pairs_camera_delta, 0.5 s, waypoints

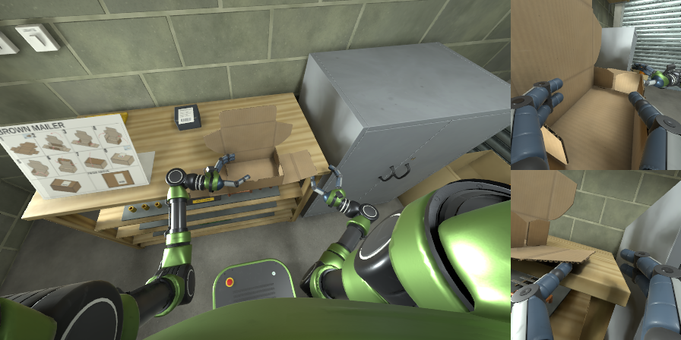R 293 13 789, -36 -89 29, 90 -41 -15, 70, tips 0 -44 145, 12 43 147, -12 43 146. L -68 -11 732, 82 -45 35, 56 73 -39, 95, tips 0 57 146, 12 -55 147, -12 -56 147. Base. Head -10 57. Camera 694, 0 -55 -84

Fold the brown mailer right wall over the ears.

R: position x=-37 y=-45 z=-60 rotation rx=-14.8 ry=-18.3 rz=-0.3 grip=-1 thumb thumb_x=+0 thumb_y=+0 thumb_z=+1 index index_x=+0 index_y=+0 index_z=+0 middle middle_x=+0 middle_y=+0 middle_z=+0 | L: position x=+0 y=+2 z=+6 rotation rx=+1.0 ry=+0.5 rz=-0.4 grip=-1 thumb thumb_x=+0 thumb_y=-1 thumb_z=+0 index index_x=+0 index_y=+0 index_z=+0 middle middle_x=+0 middle_y=+1 middle_z=+0 | base forward=+0 left=+0 turn_left=+0.0
